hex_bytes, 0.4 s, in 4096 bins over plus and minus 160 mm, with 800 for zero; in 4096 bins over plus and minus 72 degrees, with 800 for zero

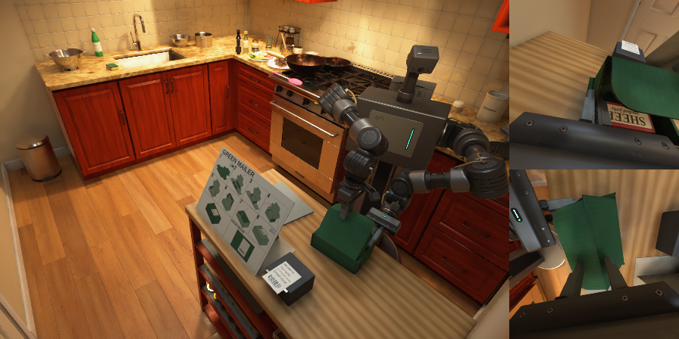R 343 752 802, 1 100 0, -70 0 -71, 39. L 419 830 731, -62 44 -65, -72 0 69, 2. Base. Camera 924, 2 58 81, 100 -3 0

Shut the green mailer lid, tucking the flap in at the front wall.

7FA87C8D9800800800A708008017FC800800800FFF800800800
